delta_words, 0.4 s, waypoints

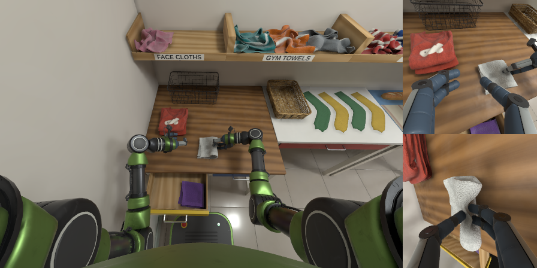R 89 806 435, -56 82 12, 82 57 -3, 4, tips 0 -14 145, 12 5 147, -12 7 145. L -113 679 410, 33 68 66, 92 -7 -38, 36, tips 0 27 145, 12 -26 146, -12 -26 146. Base. Head 0 57. Camera 1639, 0 84 54, 100 0 0

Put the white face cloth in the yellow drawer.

R left 35 up 74 near 2 tipnear 1 ccw 1 tipright 3 close 4t500529483i500475486m500480490 L left 25 up 107 away 69 tipaway 21 cw 3 tipleft 20 open 1t500500500i500499500m500500500 B500500500
